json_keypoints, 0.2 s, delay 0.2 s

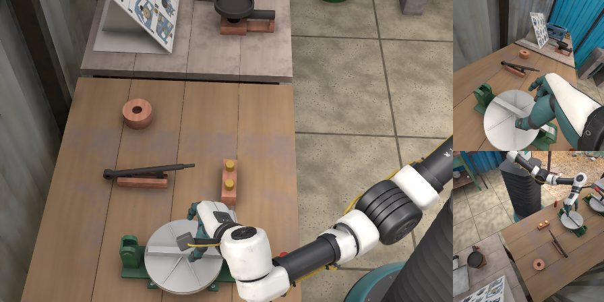R 639 -321 129, 34 -24 -91, -39 -92 9, 51, tips 15 0 124, 15 88 126, 6 44 75, -10 41 66, -22 39 60. Base. Camera 827 157 1148, -28 -50 -82, -89 46 1
{"arm": {"points": [597.7, -292.6, 238.1, 652.3, -288.6, 125.6, 624.8, -353.3, 132.1], "thumb": [15.2, 0.3, 124.5], "index": [15.1, 88.3, 125.7], "middle": [6.4, 43.5, 74.7], "ring": [-10.2, 40.6, 66.2], "little": [-21.6, 39.5, 59.5]}, "base": [0.0, 0.0, 0.000]}

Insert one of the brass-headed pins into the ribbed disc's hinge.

{"arm": {"points": [587.1, -310.3, 242.7, 605.9, -319.8, 122.4, 605.2, -363.7, 134.4], "thumb": [15.2, 19.3, 124.4], "index": [15.1, 75.0, 125.6], "middle": [6.4, 43.5, 74.6], "ring": [-10.2, 40.7, 65.9], "little": [-21.0, 39.6, 59.0]}, "base": [0.1, -0.1, 0.000]}
